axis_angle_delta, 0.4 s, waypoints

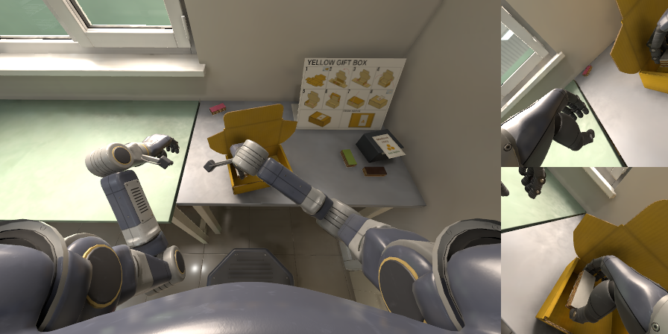R 447 43 93, 0 0 -100, 97 25 0, 74, tips 15 2 124, 21 92 126, 4 92 125, -13 89 122, -28 89 109. L 469 280 127, 16 -3 -99, -97 17 -17, 32, tips 14 -24 124, 21 -70 125, 4 -71 125, -13 -71 122, -28 -73 109. Base. Head 0 58. Camera 102 1 645, 53 0 -85, 0 -100 0

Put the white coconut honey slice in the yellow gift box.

right position: 0.1 0.1 -6.0; rotation: 0.71 0.10 -0.70 0.6; gripper: 6.0; thumb: 0.0 1.1 0.0; index: 0.0 -0.3 0.0; middle: 0.0 -0.7 0.0; ring: 0.1 -0.2 0.0; little: 0.0 0.0 0.0
left position: 0.0 0.0 0.0; gripper: 3.2; thumb: 0.0 0.0 0.0; index: 0.0 0.0 0.0; middle: 0.0 0.0 0.0; ring: 0.0 0.0 0.0; little: 0.0 0.0 0.0
base: 0.0 0.0 0.0
